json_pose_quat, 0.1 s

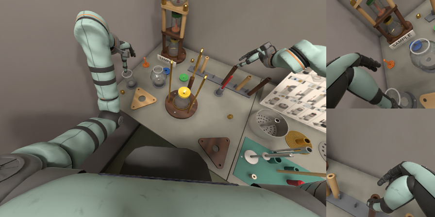R 579 -324 956, 27 51 -82, 87 -48 -1, 20, tips 12 17 104, 13 62 105, 6 36 62. L 531 184 972, 0 0 -100, -99 17 0, 81, tips 13 10 103, 18 -89 104, 3 -90 105. Base. Head 4 55. Camera 141 3 1321, 43 4 -90, 7 -100 -1
{"right": {"position": [0.579, -0.324, 0.956], "rotation": [0.157, -0.822, -0.483, -0.257], "gripper": 0.020, "thumb": [0.012, 0.017, 0.104], "index": [0.013, 0.062, 0.105], "middle": [0.006, 0.036, 0.062]}, "left": {"position": [0.531, 0.184, 0.972], "rotation": [0.000, -0.646, 0.764, 0.001], "gripper": 0.081, "thumb": [0.013, 0.010, 0.103], "index": [0.018, -0.089, 0.104], "middle": [0.003, -0.090, 0.105]}, "base": [0.000, 0.000, 0.000], "head": [0.066, 0.966]}

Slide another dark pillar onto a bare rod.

{"right": {"position": [0.580, -0.327, 0.952], "rotation": [0.154, -0.823, -0.481, -0.260], "index": [0.013, 0.063, 0.105]}}
